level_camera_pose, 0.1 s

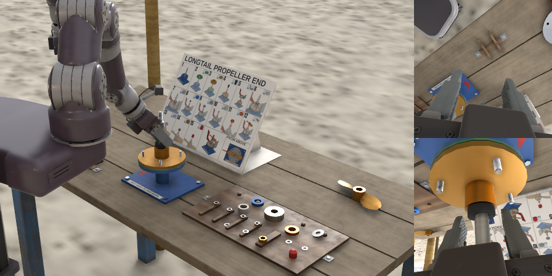R -130 806 1737, 54 80 27, -50 5 86, 52. L -408 639 1830, 0 100 0, 0 0 100, 60. Base. Camera 945, 0 42 91, 100 0 0
R468702684554580527450505586052 L398660708500600500500500600060 B500500500

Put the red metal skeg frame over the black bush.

R467700684
